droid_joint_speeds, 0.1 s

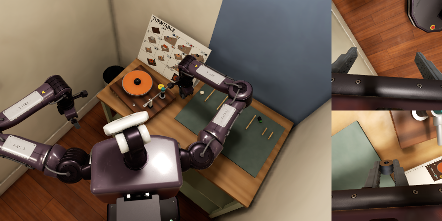R joints 105 44 -117 91 -74 10 22, 522 -258 110, 0 0 -100, 92 40 0, 22. L joints 134 68 -129 125 -84 14 72, 384 301 188, 0 0 -100, -94 -34 0, 110. Torso joints 756. Base. Camera -188 -26 1293, 46 -10 -88, -9 -99 6

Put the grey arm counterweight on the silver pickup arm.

[0.31, -0.64, -0.11, -0.47, -0.08, 0.52, -0.38, 0.90, 0.01, 0.00, 0.00, 0.00, -0.01, 0.00, 0.00, 0.00, -0.002, 0.000, 0.000, 0.00]
